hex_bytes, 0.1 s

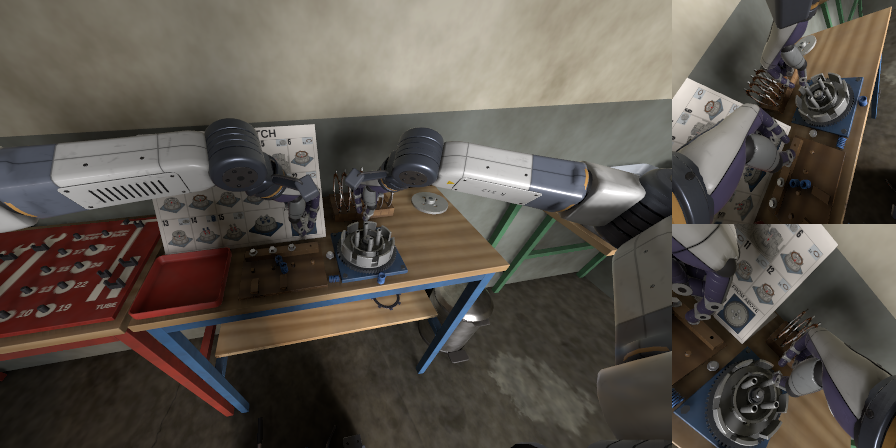R 66 350 450, -3 100 7, -41 -8 91, 5, tips 15 33 125, 16 61 126, 7 44 75, -10 41 66, -22 39 59. L -63 328 372, 0 100 0, -53 0 -85, 3, tips 15 -33 125, 16 -60 125, 7 -44 75, -10 -40 66, -21 -39 60. Base. Camera 1306, 0 65 76, 100 0 0

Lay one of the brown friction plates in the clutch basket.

81386B7DE7B380C97FF45800800800800800800800800800800800800800800800800800800800800800F6E800800800800800800800800800800800800800800800800800800
